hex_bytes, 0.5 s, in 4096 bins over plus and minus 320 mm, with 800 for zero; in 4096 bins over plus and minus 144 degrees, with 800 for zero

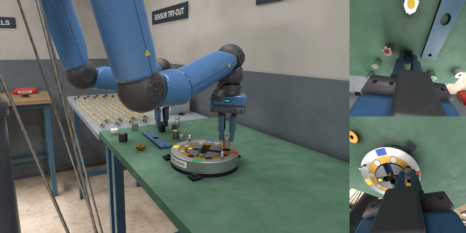R 152 245 807, 0 100 0, 95 0 -30, 19. L -52 293 1136, 0 100 0, -92 0 -39, 22. Base. Camera 1188, 0 23 97, 100 0 0

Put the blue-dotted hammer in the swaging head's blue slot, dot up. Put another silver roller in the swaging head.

7FF80086B800800800FFF800800800800800800FFF800800800
